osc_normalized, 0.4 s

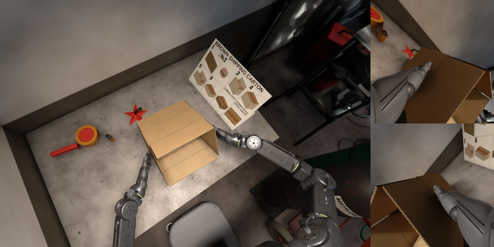R 523 -188 980, 11 99 -4, 91 -12 -39, 25, tips 46 87 62, 23 120 83, 4 129 85, -15 121 83, -33 103 72. L 527 52 980, -8 -100 1, -92 8 39, 25, tips 47 -87 63, 23 -120 81, 3 -129 85, -15 -121 82, -33 -103 71. Base. Camera 410 78 1821, 25 -24 -94, -51 -86 8

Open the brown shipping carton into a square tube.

[0.000, -0.001, 0.000, 0.000, 0.000, 0.000, 0.77, 0.000, 0.000, 0.000, -0.005, -0.001, -0.006, -0.002, -0.004, 0.007, -0.003, 0.004, -0.006, 0.000, 0.000, 0.000, 0.000, -0.001, 0.000, 0.000, 0.000, 0.000, 0.75, 0.000, 0.000, 0.000, 0.000, 0.000, 0.000, 0.000, 0.000, 0.000, 0.000, 0.000, 0.000, 0.000, 0.000, 0.000, 0.053, -0.026, -0.076]
